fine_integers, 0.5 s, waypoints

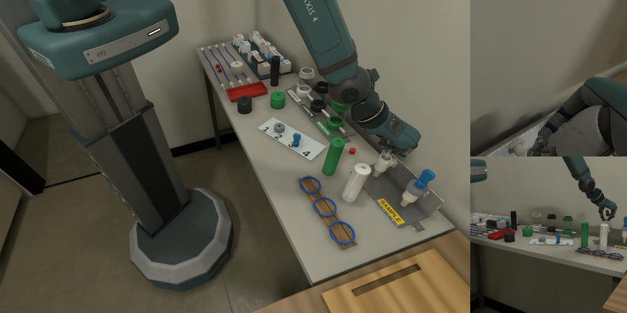R 689 333 131, 3 43 -90, 100 -8 0, 4, tips 15 33 124, 16 58 126, 7 44 66. Base. Camera 680 -213 576, -47 49 -73, 77 64 -7
68897,33260,13094,-20580,-19045,-4575,356,1507,3258,12404,1580,5796,12561,650,4433,6643,0,0,0

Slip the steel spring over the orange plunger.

68923,33329,11853,-20589,-19049,-4586,0,1583,3914,12242,1673,5167,12376,642,4425,6620,-7,0,-3
